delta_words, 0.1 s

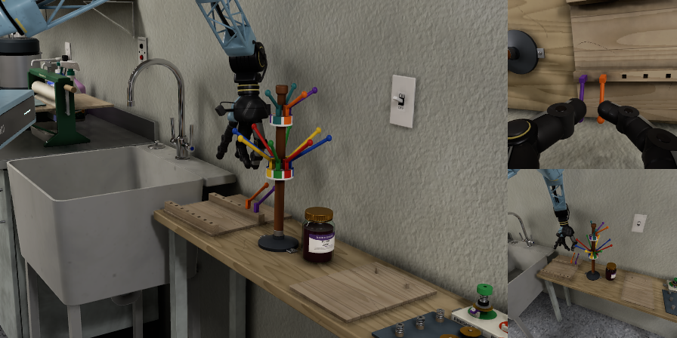R -2 446 1800, 5 98 -19, -50 19 85, 12, tips 0 -19 176, 30 125 156, 0 16 178, -30 125 156. Camera 612, 0 25 97, 100 -1 0

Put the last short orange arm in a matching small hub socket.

R right 4 down 44 away 8 tipaway 0 close 1t500500500i500501500m500500500r500501500
